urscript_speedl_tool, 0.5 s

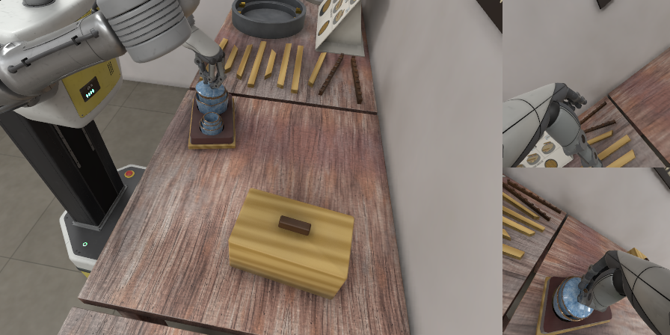R -99 490 738, -5 100 0, 89 5 -45, 7, tips 17 40 135, 26 62 136, 7 65 135, -11 43 71. L 139 302 896, 3 100 -1, -98 3 22, 104, tips 9 10 133, 25 -112 135, 6 -113 135, -11 -113 131. Camera 608, 2 76 65, 100 -3 0

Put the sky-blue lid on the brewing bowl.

speedl(in_tool([-0.001, 0.005, -0.010, -0.10, 0.03, -0.02]), a=5) # right
rq_move(255) # right
set_thumb([0.000, 0.006, -0.002]) # right
set_index([0.000, -0.002, 0.000]) # right
set_middle([0.000, -0.003, -0.001]) # right
set_ring([0.000, 0.000, -0.008]) # right
speedl(in_tool([0.000, 0.000, 0.000, 0.00, 0.00, 0.00]), a=5) # left
rq_move(0) # left
set_thumb([0.000, 0.000, 0.000]) # left
set_index([0.000, 0.000, 0.000]) # left
set_middle([0.000, 0.000, 0.000]) # left
set_ring([0.000, 0.000, 0.000]) # left
